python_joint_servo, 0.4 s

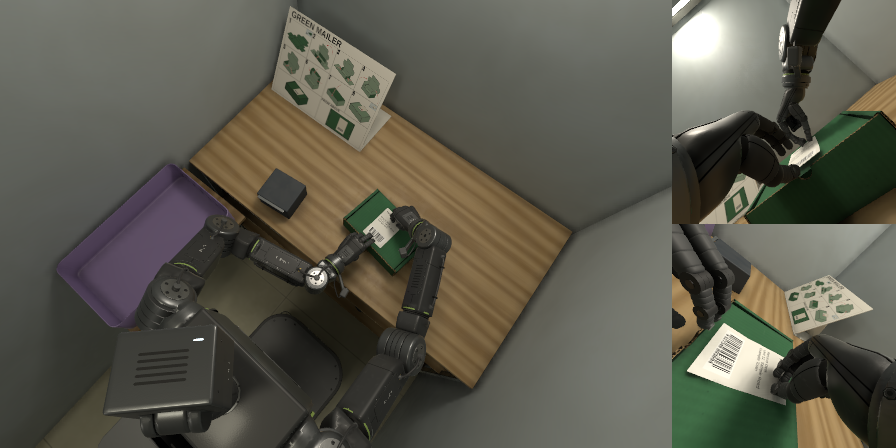R joints 54 5 -40 47 69 -61 -53, 640 1 107, 6 14 -99, 37 92 15, 5, tips 12 31 105, 20 49 105, 5 48 105, -8 34 56, -18 33 50. L joints 38 29 -82 106 -43 -69 93, 525 25 121, 72 -8 -69, -69 8 -72, 20, tips 13 -23 105, 20 -55 105, 5 -55 105, -8 -34 55, -18 -33 50. Torso joints 762. Base. Camera 228 -99 1223, 24 20 -95, 66 -75 1
right.servo_j([0.950, 0.093, -0.699, 0.816, 1.212, -1.057, -0.932])
right.gripper.move(0.005)
right.move_thumb(0.012, 0.031, 0.105)
right.move_index(0.020, 0.049, 0.105)
right.move_middle(0.005, 0.048, 0.105)
right.move_ring(-0.008, 0.034, 0.056)
right.move_little(-0.018, 0.033, 0.050)
left.servo_j([0.657, 0.507, -1.431, 1.851, -0.759, -1.209, 1.628])
left.gripper.move(0.020)
left.move_thumb(0.013, -0.023, 0.105)
left.move_index(0.020, -0.055, 0.105)
left.move_middle(0.005, -0.055, 0.105)
left.move_ring(-0.008, -0.034, 0.055)
left.move_little(-0.018, -0.033, 0.050)
torso.move(0.762)
base.move(0.000, 0.000, 0.000)

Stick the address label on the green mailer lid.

right.servo_j([0.946, 0.081, -0.695, 0.778, 1.221, -1.042, -0.965])
right.gripper.move(0.010)
right.move_thumb(0.011, 0.025, 0.105)
right.move_ring(-0.009, 0.034, 0.056)
right.move_little(-0.018, 0.033, 0.051)
left.servo_j([0.616, 0.511, -1.398, 1.873, -0.777, -1.203, 1.602])
left.gripper.move(0.021)
left.move_ring(-0.008, -0.035, 0.054)
